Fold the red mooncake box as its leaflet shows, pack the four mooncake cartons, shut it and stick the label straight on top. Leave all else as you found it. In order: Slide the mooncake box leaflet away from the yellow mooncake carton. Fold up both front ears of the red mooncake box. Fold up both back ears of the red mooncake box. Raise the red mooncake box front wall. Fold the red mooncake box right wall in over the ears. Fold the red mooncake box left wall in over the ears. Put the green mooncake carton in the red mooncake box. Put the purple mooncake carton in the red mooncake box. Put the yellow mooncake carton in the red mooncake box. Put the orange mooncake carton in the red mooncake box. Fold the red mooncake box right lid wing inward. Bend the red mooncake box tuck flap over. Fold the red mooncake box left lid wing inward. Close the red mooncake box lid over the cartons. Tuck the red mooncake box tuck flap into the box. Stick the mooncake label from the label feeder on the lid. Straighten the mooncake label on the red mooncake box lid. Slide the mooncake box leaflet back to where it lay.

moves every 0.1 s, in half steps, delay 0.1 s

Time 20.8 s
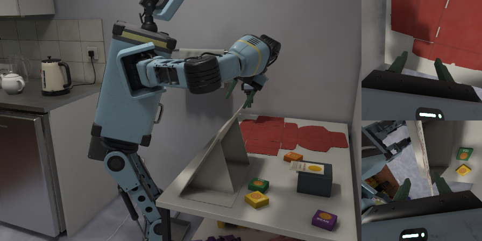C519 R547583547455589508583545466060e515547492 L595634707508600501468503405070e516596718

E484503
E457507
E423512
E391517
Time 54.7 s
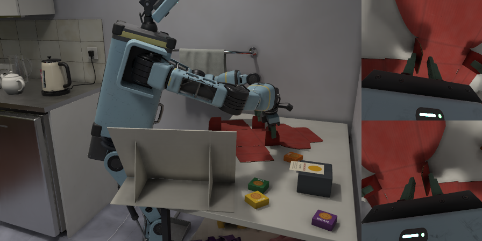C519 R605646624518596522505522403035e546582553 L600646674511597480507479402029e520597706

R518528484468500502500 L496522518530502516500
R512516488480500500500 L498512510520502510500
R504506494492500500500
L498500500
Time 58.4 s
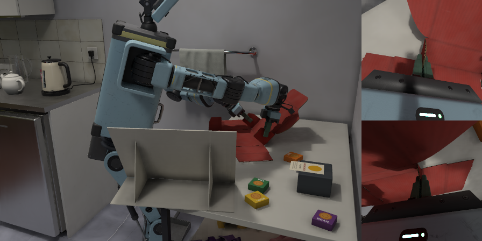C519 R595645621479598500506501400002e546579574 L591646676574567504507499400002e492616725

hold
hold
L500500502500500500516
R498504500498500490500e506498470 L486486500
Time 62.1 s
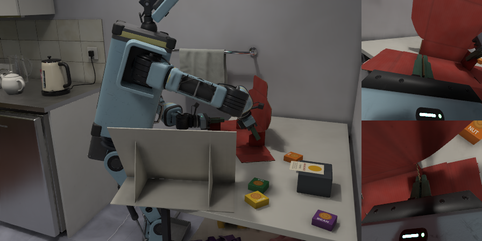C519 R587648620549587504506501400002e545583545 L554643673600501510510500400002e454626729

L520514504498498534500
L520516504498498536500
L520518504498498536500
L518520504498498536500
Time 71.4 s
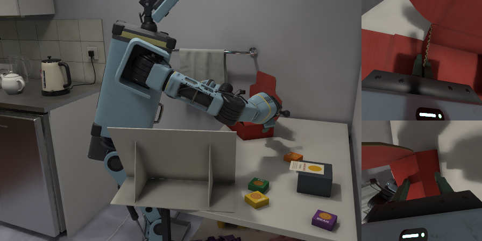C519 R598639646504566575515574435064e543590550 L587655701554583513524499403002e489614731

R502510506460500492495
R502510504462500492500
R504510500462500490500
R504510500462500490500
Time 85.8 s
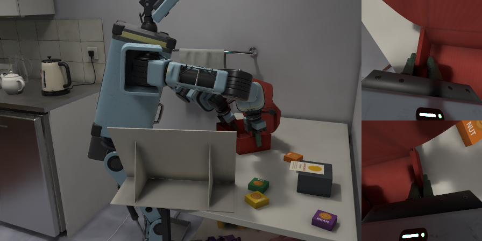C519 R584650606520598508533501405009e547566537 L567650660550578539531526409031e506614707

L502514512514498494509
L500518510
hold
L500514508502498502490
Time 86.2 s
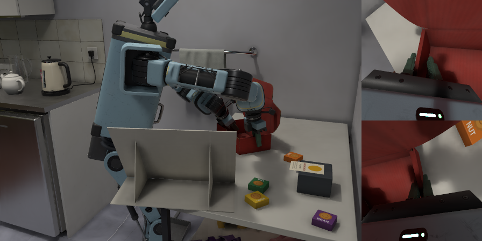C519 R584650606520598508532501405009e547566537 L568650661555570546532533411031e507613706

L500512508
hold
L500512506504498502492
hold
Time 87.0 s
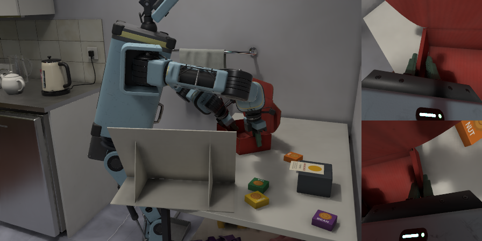C519 R584650606520598508532501405009e547566537 L568650661556570544531531410024e507613707

L500530508
L500536508506496502510
L500538508508496504503
hold
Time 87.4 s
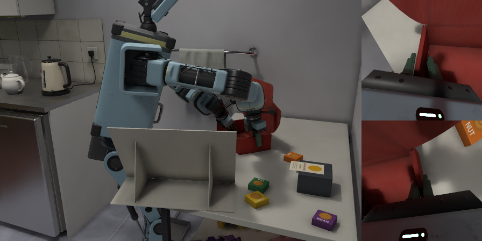C519 R584650606520598507532501405009e547566537 L567652661555571544531532410034e506614707

L504522506
L504522506504498496511
L504524506
hold
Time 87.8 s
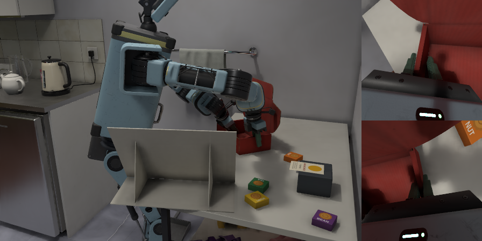C519 R584650606520598507532501405009e547566537 L567652661554571545531533411037e506614707

hold
hold
hold
L506516506504498496503
L506508506504498494506
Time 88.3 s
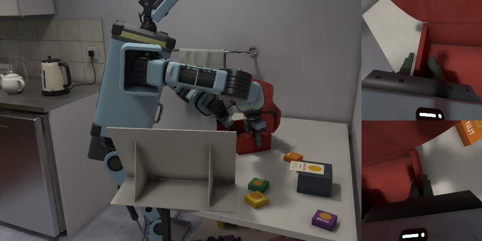C519 R584650606520598507532501405009e547566537 L567652661553572545531533411040e506614706

L506500506
R502502498498496500500 L504492504
R508502506498492500500 L494484502502494496500
R514502516498488500500 L482476498502490498500e504496494
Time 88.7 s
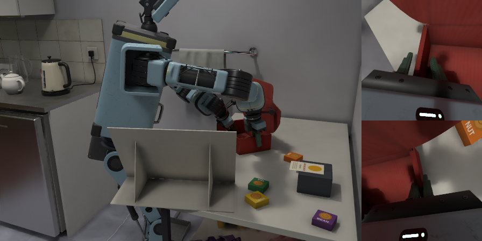C519 R584650606520598507532501405009e547566536 L567651661553571547532534412046e507614706

R516502524498486502500 L476472492500490498500e538458502
R518502526498486500500 L476472490498488498500e580402511
R520504530498486500500 L476472500500484500500e590374503
R522504534498484500500 L474472504502482502500e570386489
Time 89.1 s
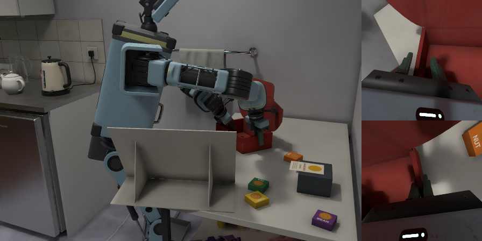C519 R588650610519598509541501409009e548567541 L563646660551570550539533414046e515604707

R522504534498482500500 L474470500500482502500e552404478
R524504538498482500500 L470464490498480502500e544410466
R522504538498482500526 L470462484498480502500e536420460
R512504524 L482476488500488502500e520452472
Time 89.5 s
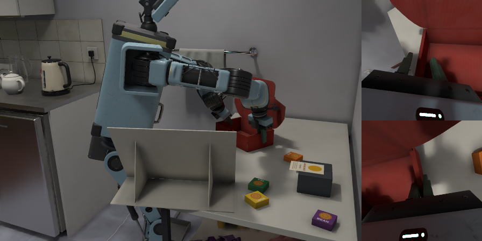C519 R593650618518598512552501415009e549568549 L557639659544569557550534420046e528582703

R504504506498496500500
hold
L498500500
L498500500500498500500
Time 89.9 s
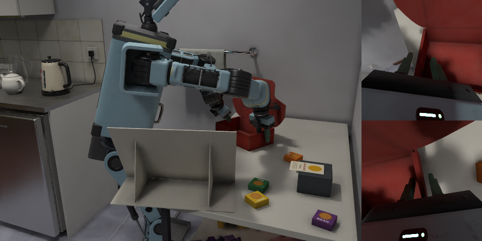C519 R594650621517598512557500418035e550569552 L555635658541570559554534423046e530576699

hold
hold
R498494500 L500496500498500500505
R492456496 L492466508490500502500e508454520
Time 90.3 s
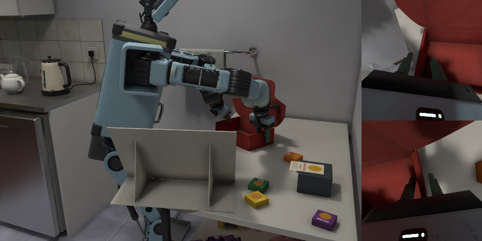C519 R594650621517598512557500418035e550569552 L554635658540569560554534423046e530576699

R486416490 L486434518482498504506e510406538
R478398484500502500500 L482416522480496504500e504384544
R468402482500504500503 L480416522480496506505e494380544
R454412480502504498500 L480418520478496506500e484378544
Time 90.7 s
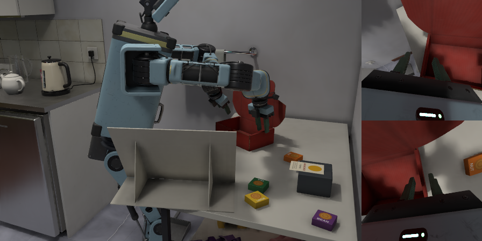C519 R591635619517598512557500418035e550560546 L552623661538576552555527421057e531560706

R444418476504504496506 L480416520478494506505e472382546
R436420471504506496500 L478414520478494506500e464410554
R436418471502506496500 L478414520478496506506e457438564
R436420471502506496500 L480416522480496506500
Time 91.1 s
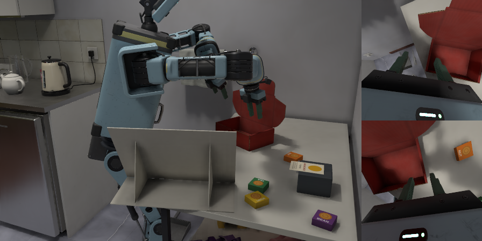C519 R580617613521597513554500416041e547549534 L547605665534585541556516419067e526536716

R436420473504506496504 L482414522480496506505
R436422471504506496500e470456456 L480416520480496506500
R436420469502508496503e468452460 L486420518480496506500
R436418471502508496500e466454462 L514442508484492504500
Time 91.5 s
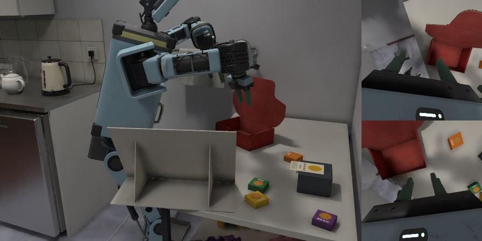C519 R566600607525596514550500414045e541539524 L543587669530591528558506419078e516528730

R436420473502506496500 L544470500488488502500
R440424474504506496500 L552496494494482502500
R446432476 L542508494496478502503
R464454484502504500500 L526506496498484500500
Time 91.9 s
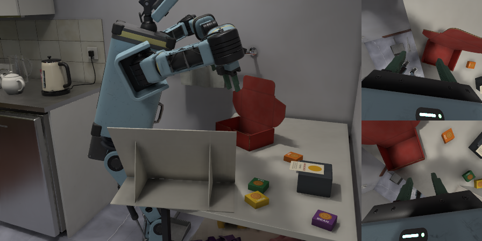C519 R552583601530594515546500411048e533530516 L549579670526594521565499424078e513527733

R482478494500502500503 L512502500498492498500
hold
R500498500 L502502500500498500500
hold
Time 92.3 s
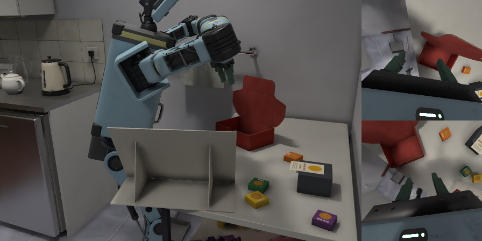C519 R547576598531594515545500411051e531527513 L553580670524595522571498429081e515528731

hold
hold
hold
hold
B499497493
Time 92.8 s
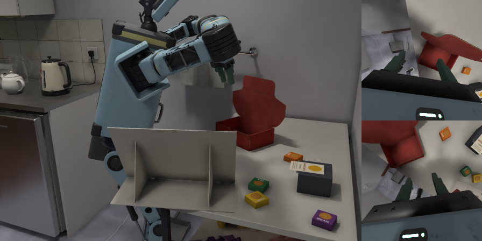C519 R547576598530594515545500411051e530528513 L553580670524595522571499430081e515528731

B497492481
B494486467
L498498494 B492480454
B490475443
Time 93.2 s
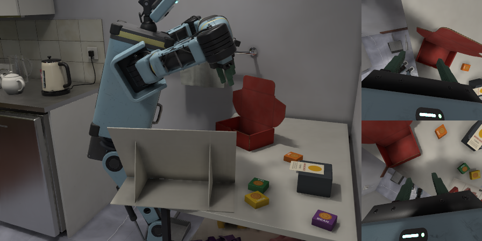C519 R545576591531594513540500408051e524528506 L555580662525595521567498426081e520528724

B488472434
B487470429
B486469426
B486469426
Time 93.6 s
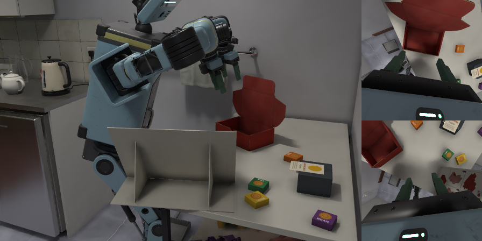C519 R534576561533594507522500402051e497528482 L556580629528595516552499415081e534528697

B486470427
B488473433
B489476441
B491479450
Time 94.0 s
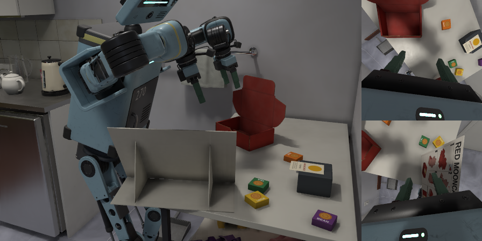C519 R514576530534594500501500400051e461528462 L550580592531595510533499405081e544528664

B494484463
B496490476
B498496489
B501497492
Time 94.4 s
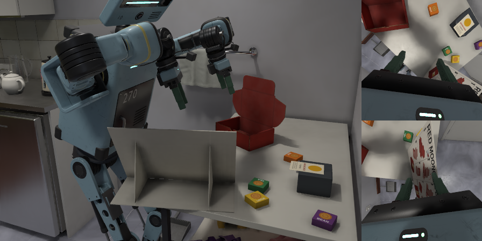C519 R500576516534594496489500401051e440528454 L544580573532594506521499402081e546528645

B502493483
B503486468
B504479455
B505474444
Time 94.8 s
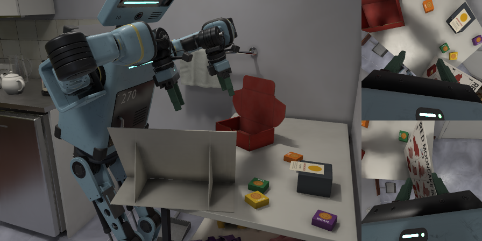C519 R496576511533594494483499401051e432528451 L543580565532595503516498401081e548528636

B505471435
B505468429
B505467426
B505467426
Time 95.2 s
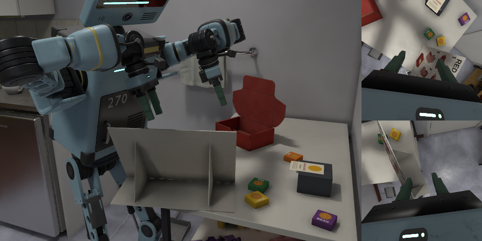C519 R476576488531594488465500406051e403528442 L532580533532595498497499400081e551528602

B505467427
B505469431
B505474439
B504478448
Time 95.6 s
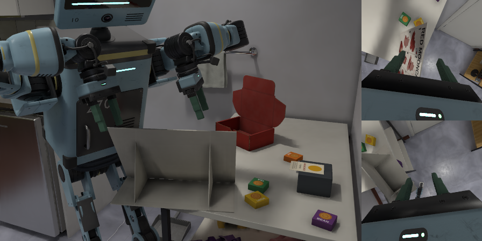C519 R448576467528594482446500416051e367528438 L513580498531595491476499403081e546528562

B503483460
B502488473
B501494487
hold
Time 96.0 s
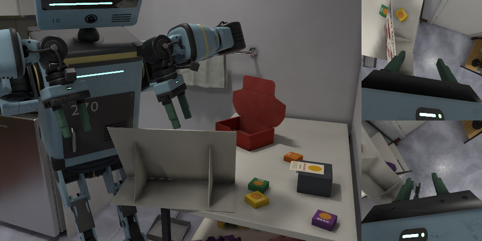C519 R430576458526594478436500423051e346528440 L498580481530595487464499407081e540528540

hold
hold
hold
hold
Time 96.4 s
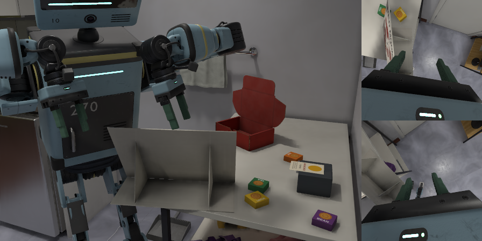C519 R430576459526594478435500424051e345528440 L498580481530595487463498407081e539528540

E503499
E519495
E547488
E580479
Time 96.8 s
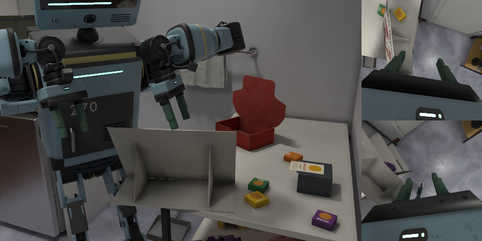C519 R430576458526594478435500424051e345528440 L498580481530595487463499407081e539528540

E611472
E635466
E649462
E653461
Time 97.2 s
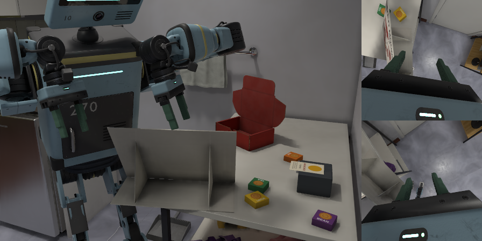C519 R430576458526594478435500424051e345528440 L498580481530595487463499407081e539528539

E644463
E625468
E597475
E562484
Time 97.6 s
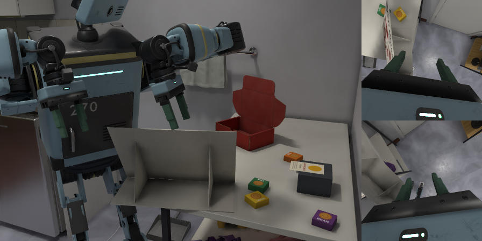C519 R430576458526594478435500424051e345528440 L498580481530595487463499407081e539528539

hold
hold
hold
hold
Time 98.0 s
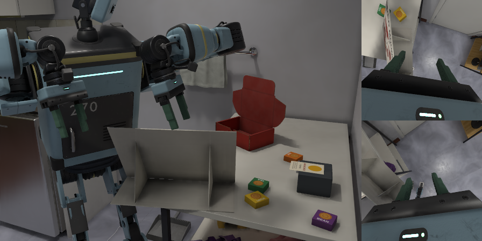C519 R430576458526594478435500424051e345528440 L498580481530595487463499407081e539528539

hold
hold
L514502514500484502500
L533504528500468504500
L554502535499462506500
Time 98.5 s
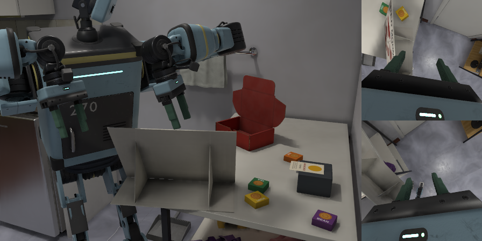C519 R430576458526594478435500424051e345528440 L500580483530595489470498404081e540528540

L572500535499462506500
L587500535499462506500
L597502534500462504500e532512570
L603504532500464504500
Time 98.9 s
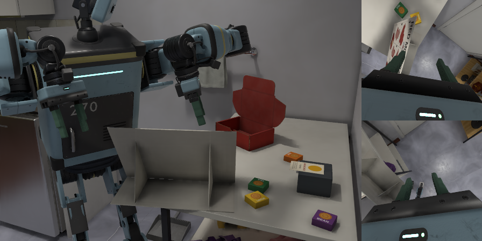C519 R430576458526594478435500424051e345528440 L516580490527596496499497400081e547531552

L605506533500464504500
L605516535500466504500
L605520535500466504500
L601526534500466504500
